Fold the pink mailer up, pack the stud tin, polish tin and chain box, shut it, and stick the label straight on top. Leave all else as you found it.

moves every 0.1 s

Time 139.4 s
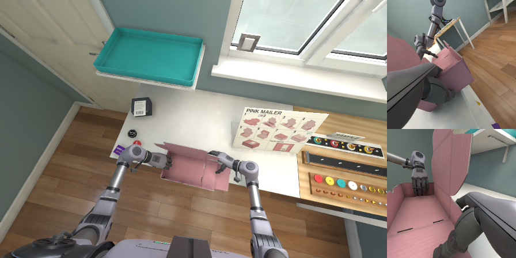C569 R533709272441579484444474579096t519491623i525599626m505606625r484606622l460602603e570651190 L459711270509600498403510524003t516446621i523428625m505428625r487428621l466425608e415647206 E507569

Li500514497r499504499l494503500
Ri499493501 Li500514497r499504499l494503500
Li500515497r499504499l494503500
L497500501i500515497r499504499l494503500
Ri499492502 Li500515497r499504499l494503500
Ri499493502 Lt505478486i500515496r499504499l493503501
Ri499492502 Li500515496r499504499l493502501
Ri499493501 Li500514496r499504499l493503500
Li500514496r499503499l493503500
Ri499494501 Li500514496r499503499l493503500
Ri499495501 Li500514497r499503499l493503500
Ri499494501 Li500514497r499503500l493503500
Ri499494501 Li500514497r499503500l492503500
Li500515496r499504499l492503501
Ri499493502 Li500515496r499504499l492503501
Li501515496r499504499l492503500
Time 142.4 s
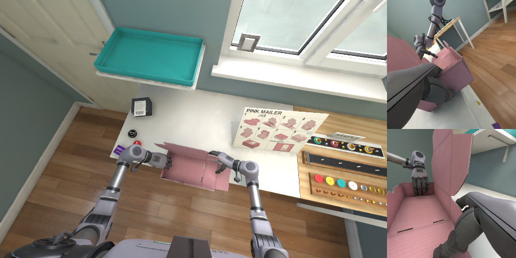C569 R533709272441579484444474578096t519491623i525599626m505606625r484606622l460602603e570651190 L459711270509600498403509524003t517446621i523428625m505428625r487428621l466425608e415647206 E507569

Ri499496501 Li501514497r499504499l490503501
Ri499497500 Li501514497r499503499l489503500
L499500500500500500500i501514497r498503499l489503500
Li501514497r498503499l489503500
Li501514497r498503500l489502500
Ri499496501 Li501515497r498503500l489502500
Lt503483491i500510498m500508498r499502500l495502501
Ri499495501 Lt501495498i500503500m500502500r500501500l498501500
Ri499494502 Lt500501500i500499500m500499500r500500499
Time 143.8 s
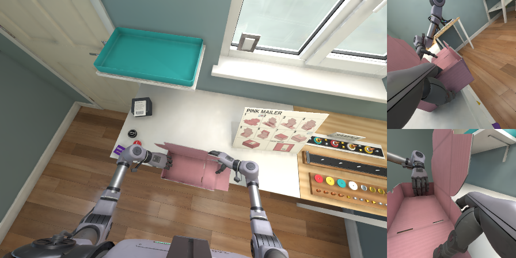C569 R533709272441579484444474579096t519491623i525598626m505606625r484606622l460602603e570651189 L459711270509600498404509525011t516450621i523424626m505424626r487424621l465421608e415647206 E507569

Lt499521502i501493499r499493500l499495501
Lt499522503i500496500m500498500r500497500l500499501
Ri499494502 Lt499516502i500500501m500501500r500501500l500500501
Ri499493502 Li500503500m500502500r500502500l500500501
Ri499494502 Lt500504500i500504500m500503500r500503500
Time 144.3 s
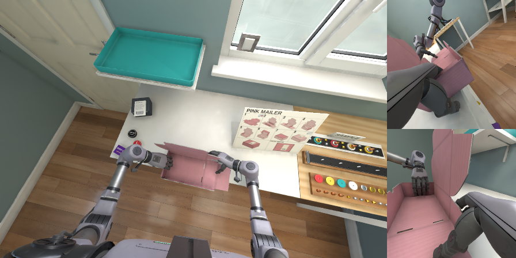C569 R533709272441579484444474579096t519491623i525598627m505606625r484606622l460602603e570651190 L459711270509600499404509525039t515475624i523420625m505422625r486420621l464417609e415647206 E507569

Ri499495501 Lt500502500i500503500m500503500r500503500
Ri499496500 Li500503500m500503500r500503500
Ri499497500 Li500503500m500503500r500503500
Ri500500499 L501500499500499500500i500503500m500503500r500503500
Ri500502499 L508500498500497503500i500503500r500503500l500502500
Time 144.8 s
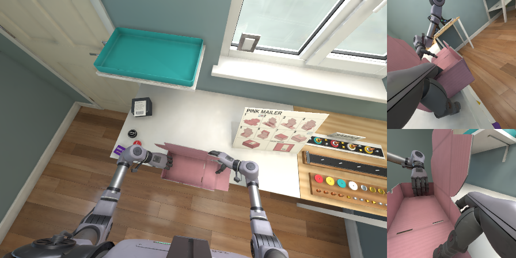C569 R533709272441579484444474579096t519490623i525597627m505606625r484606622l460602603e570651189 L460711270508600499403508524036t515476624i523425625m505426625r487425621l464417610e415647206 E507569

Ri500503499 L513500497500497505500i500503500r500503500
Ri500505498 L510499497500498504500m500501500r500503500l500502500
Ri500506498 L503498498i500503500m500502500r500503500l500502500
Ri500506498 L500494499m500503500l500502500
Ri500507498 L500489499i500502500l501503500
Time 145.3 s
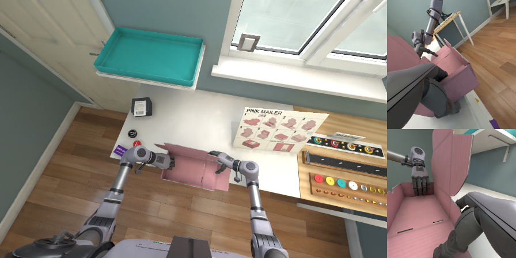C569 R533710272441579484443474578096t519492623i525601626m505606625r484606622l460602603e570651190 L463709269503600499402503522032t515476624i523429625m505429625r487429621l465421609e418648204 E507569

Ri500507497 L499481499
Ri500507498 L499472500l501503500
Ri500502499 L499465500
L497465502l501503500
L489478508
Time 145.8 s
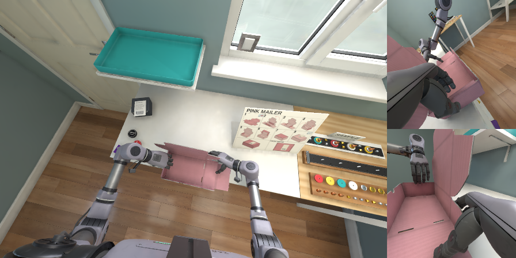C569 R533709271441579483443474578096t519492623i526606624m505606625r484606622l460602603e570651190 L462693270503600499402503522032t515476624i523430625m505430625r487429621l466425609e412646205 E507569

L482490513l501503500
L487502509l501503500
L496508503
L501509500
L500509500l500501500
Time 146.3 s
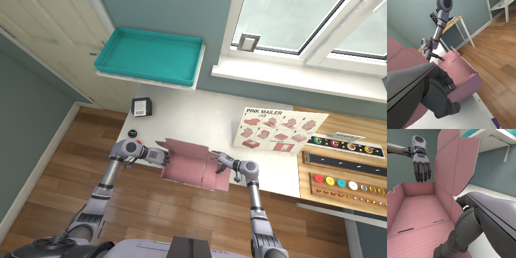C569 R533710272441579483443474578096t519492623i526607624m505606625r484606622l460602603e570651190 L458694273504600499403505522031t515476624i522431625m505430625r487429621l467428609e409645208 E507569

Ri500499501 L499510500
L498511500i500497501m500499501
hold
Ri500498501 L498509500m500498501
L499504500i500496502m500498502
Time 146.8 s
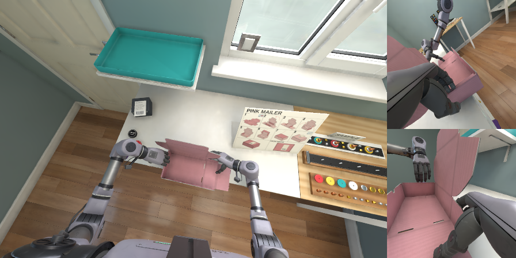C569 R533710272441579483443474578096t519491623i526607624m505606625r484606622l460602603e570651190 L458694273505600498403506522031t515476624i522431624m505430624r487429621l467429609e409645208 E507569

L502497499
L512490496
L524486493
Ri500498500 L536490491501500501500i500501499m500501499
L543498489502500501500i500502499
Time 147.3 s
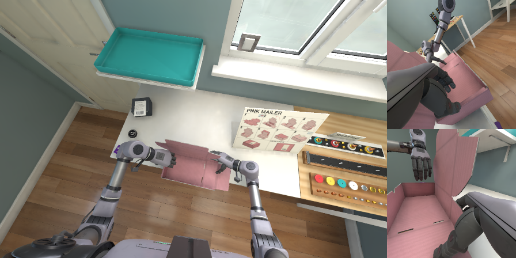C569 R533709272441579483443474578096t518491623i526604625m505606625r484606622l460602603e570651190 L470689270503600500402503522032t515476624i523429626m505429626r487429621l467429609e416648206 E507569

L543506489
L534515491
Ri500501500 L519527495
Ri500502499 L505535498
Ri500503499 L499538500
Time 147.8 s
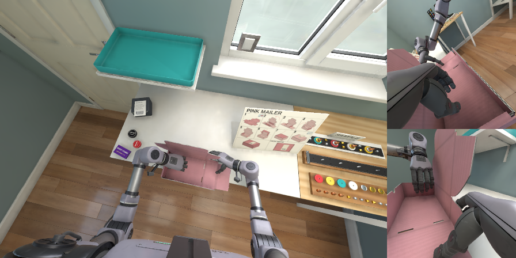C569 R533709272441579484443474578096t518491623i526603625m505606625r484606622l460602603e570651190 L482702267502600501402502522032t515476624i523430625m505430625r487429621l467429609e434652201 E507569

L500537500
Ri500503499 L500526500
L499516500
L499509500
L499506500
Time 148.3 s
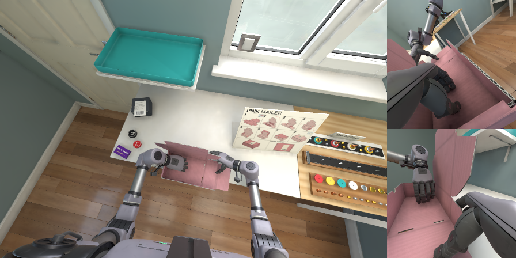C569 R533709272441579483443474578096t518491623i526606624m505606625r484606622l460602603e570651190 L482712267503600501402502522031t516476624i523430625m505430625r487429621l467429609e435652201 E507569

hold
Ri500499500 L500506498500500500500t499501501
L500506498t498502501
hold
Ri500502499
Lt498503501
Ri500503499
Lt497504501
Ri500504499
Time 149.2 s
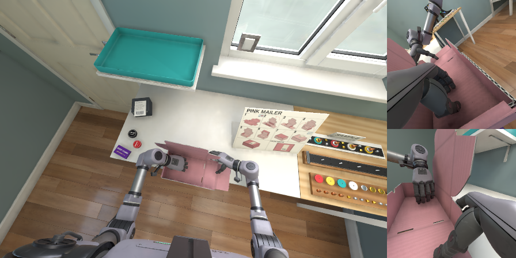C569 R533709272441579483443474578096t518491623i526604625m505606625r484606622l460602603e570651190 L482712267501600501402501522031t516475624i523430625m505430625r487429621l467429609e436652201 E507569

Lt497504501
Ri500501500
Ri500499500 Lt497505501
hold
hold
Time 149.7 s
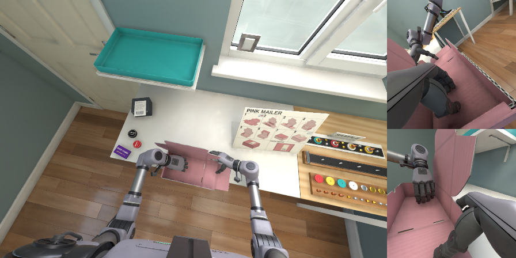C569 R533709272441579484443474578096t518491623i526604625m505606625r484606622l460602603e570651190 L482712267501600501402501522031t516476624i523430625m505430625r487429621l467429609e436652201 E507569

hold
hold
Ri500503499 Lt496506501
hold
hold
hold
Ri500501500
hold
Ri500499500 Lt497506501
hold
hold
Lt496507501
hold
hold
hold
hold
hold
hold
Lt497507501
hold
Lt497508501
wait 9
R504502501504501501500t487507502i500496501m500499500r500499500l500499501 L499507499501500502500
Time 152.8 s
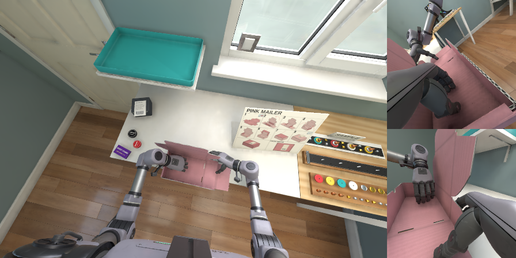C569 R533709272441579483443474578096t518492623i526605624m505606625r484606622l460602603e570651190 L482712267501600501402501521032t515477624i523430625m505430625r487429621l467429609e436652201 E507569

R509497502503503501500t494511502i499491501m500495500r500495500l501497502 L500508499501500504500
R516494501500508500500t496508501m500492500r501492500l501494503
R520492499497514499500t500500499i500499501m500490500r501490500l502493504 L498508500i500499501
R520492495495517498500t502499499m500495500r500495500l501496502
R519493494495516498500t501500499i500503500m500495500r500495500l501496501 Lt497505501m500498501
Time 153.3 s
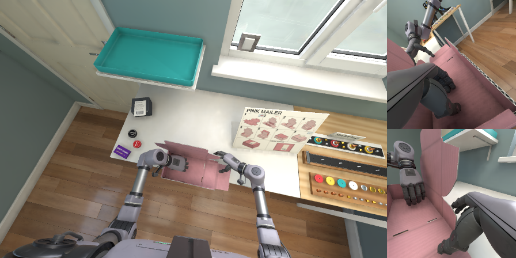C569 R541706271441580491459480589083t515500625i525600626m505596625r485596622l462594607e575649181 L483712267498600502402498521033t514479625i522431625m505431625r487429621l467429609e437652201 E507569

R513498490497510499500t501504500i500497500m500499500 Lt498505501i500497502
R506503484499505500500t501519500i499488501m500494500r500497500l500498501 Lt498504501
R497503478500502501500t500499500i500499500m500498500 Lt498504500i500496501
R488501473499500502500t500495500i500499499 L497509500501500502500
R480501474498500505500i500498499 Lt499503500
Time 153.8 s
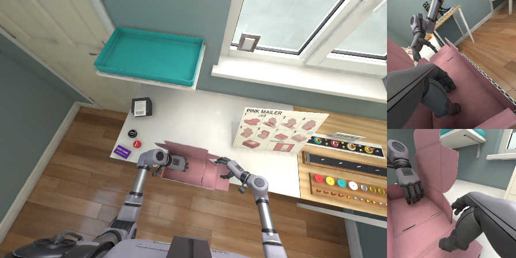C569 R543706262440580494469483593074t515505625i525596626m505592625r485593622l462592608e576646169 L483712267499600502402498521034t514480625i522431625m505429625r487429621l467429609e437652201 E507569

R474501479498500507500 Lt499502500i500495501
R470502487501502511500i500495500 Lt500500499
R469503493503506513500
R469502498504509512500 Lt501499500i500494502
R472501502504511509500 Lt501497500
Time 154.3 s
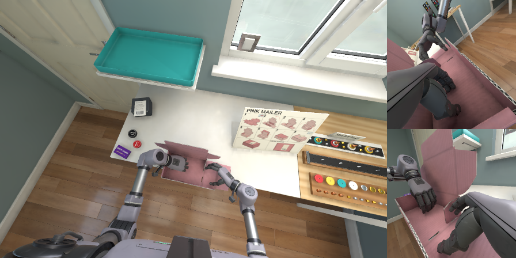C569 R528706256427568500478477595075t515501625i524591625m505593625r485593622l463592608e561646163 L483712267499600502402498521035t513480624i522431625m505429625r487429621l467429609e437652201 E507569

R477501504504511506500
R484501503503509503500 Lt501497500
R492501502501505502500i500501500 Li501494501
R499500501500501500500i500502500 Lt501499500
R511499498500497497500 Lm500501500
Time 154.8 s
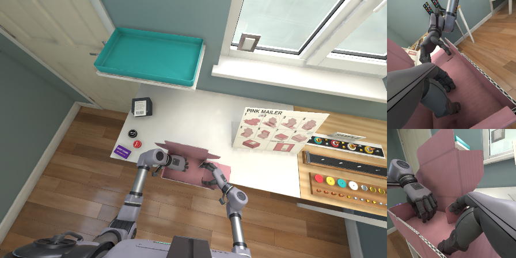C569 R519706257423562515495471595075t515501625i524590625m505593625r485593622l463592608e550645162 L483712267499600502402499522032t515477624i523430625m505429625r487429621l467429609e437652201 E507569

R521498495501493495500
R531497495504492492500i500502500 Li501494501
R536496498507492488500
R534495499509493487500 Lm500502500
R529494499511495487500 Li501493502
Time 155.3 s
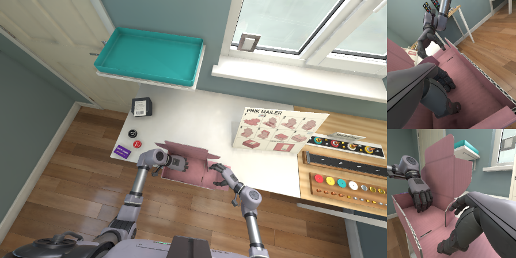C569 R535705256433573511476464590076t515501625i525592626m505593625r485593622l463592608e566644161 L483712267499600502402499522032t515477624i523430625m505429625r487429621l467429609e437652201 E507569

R519492494513498489500
R512490489515500490500
R507490485516501491500
R504490484516501491500
R501491482516501492500 L499508499501500502500m500499500
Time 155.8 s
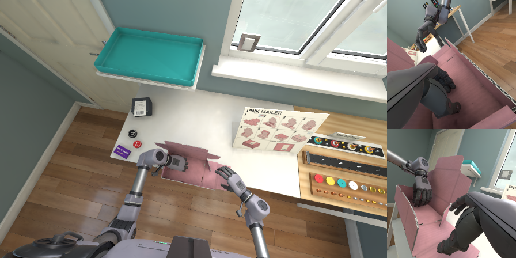C569 R542700251448579532467446578076t515501625i525592626m505593625r485593622l463592608e568638150 L482712267499600502402499522032t515477624i523430625m505430625r487429621l467429609e437652201 E507569

R498493480516501492500
R490498473517503493500
R483503468516505494500 Li501492502
R481505471513505495500
R485504478510503496500
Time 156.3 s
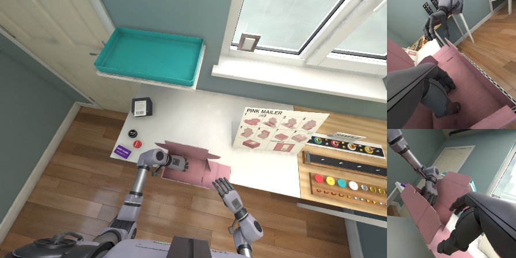C569 R534698239460572557464430562076t515501625i525592626m505593625r485593622l463592608e550630141 L479711268499600502402499522032t515477624i523430625m505430625r487429621l467429609e434651202 E507569

R492502487505501498500
hold
R501500500500500500500
hold
R499501501500499500500t500497500i500503500m500503500r500503500l499503499 Li501491502
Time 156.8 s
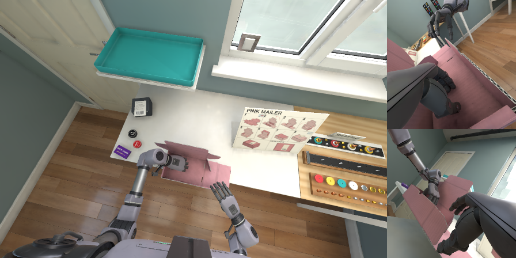C569 R535699234462569561464428559076t515501625i525592626m505593625r485593622l463592608e550629138 L483712267499600502402499522032t515477624i523430625m505430625r487429621l467429609e437652201 E507569

R490502504500496502500t500494500i501506500m500506500r499506500l499505498
R481503508500493503500t500494500m500506500l499505498
R478504516499492504500r500504500
R482503523499492505500i500501500 L499509499i501491501
R491501528500491503500 Li501491501
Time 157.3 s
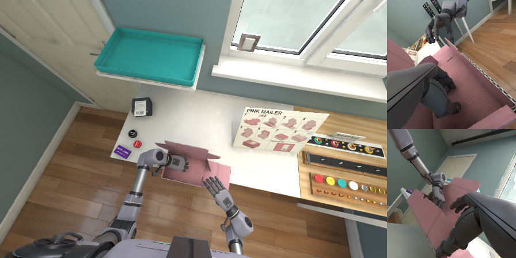C569 R522700242451567556461426555089t515495625i525599625m505599625r485599622l461597606e545634147 L479711268499600502402499522032t515477624i523430626m505430625r487429621l467429609e434651202 E507569

R498500530500490501500
R497499528500489500500
R490499527500487500500
R482499525500486500500
R477499521500485500500t498501500
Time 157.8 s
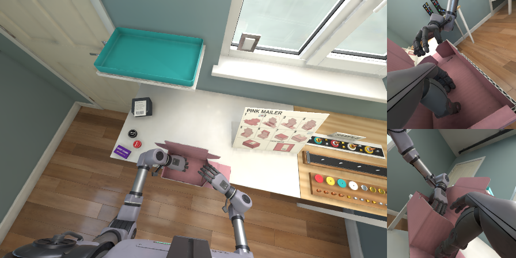C569 R520700256440567544450426545091t516493625i525599625m505599625r485599622l461597606e552645162 L483712267499600502402499522032t515477624i523430625m505430625r487429621l467429609e437652201 E507569

R473499511500484500500 Li501490501
R472500503500484500500
R476500499500486501500t500502500
R482500499500489501500t500503500 Li501491502
R491500499
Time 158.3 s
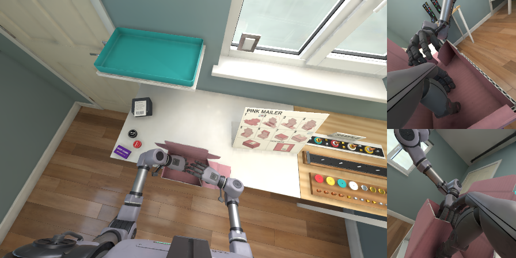C569 R503699259430567526441426530090t514494624i525599625m505599625r485599622l461597606e546648175 L479711268499600502402498522032t515476624i523429625m505429625r487429621l467429609e434651202 E507569

hold
R507500500500504500500t501502500
R515500501500509500500t501501500
R522500499500513500500 Li501491502m500501500
R527500497500516500500t501500500
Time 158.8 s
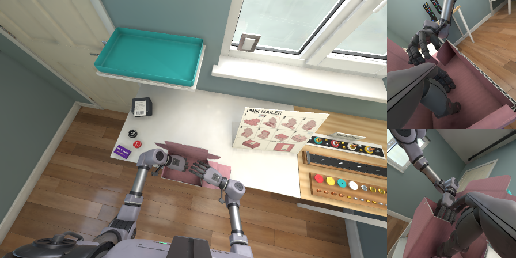C569 R508699260433566533444425536088t514496624i525599625m505599625r485599622l461597606e547647171 L479711268499600502402499522032t515477624i523429625m505429625r487429621l467429609e434651202 E507569

R534498488500517500500
R538495477500516499500t501499501
R539494468502511498500 Lm500499500
R536495465503506497500t500499500
R531495469503503497500 Li501491502
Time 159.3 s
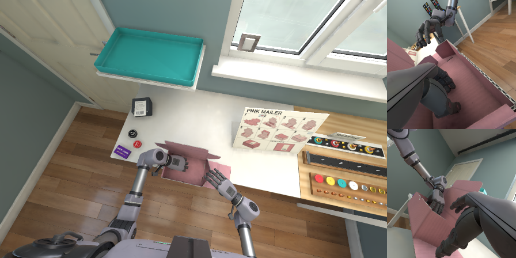C569 R527697248444567549452426547090t515494625i525599625m505599625r485599622l461597606e556639153 L479711268499600501402499522032t515477624i523430625m505430625r487429621l467429609e434651202 E507569

R523497477502502498500
R512498489
hold
hold
hold
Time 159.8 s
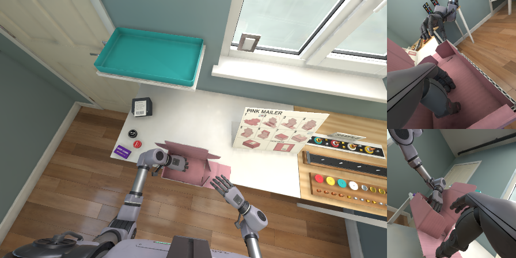C569 R533696242446567551452426546090t515494624i525599625m505599625r485599622l461597606e560635148 L479711268499600502402499522032t515477624i523430626m505429625r487429621l467429609e434651202 E507569

L499509499
R499500499 L497509499 B500498500
R495500500 L493509499 B500495500
R492500500 L491509500 B500491500
R490500501 L488509500 B500489500
R490500501 L487509500 B500488500
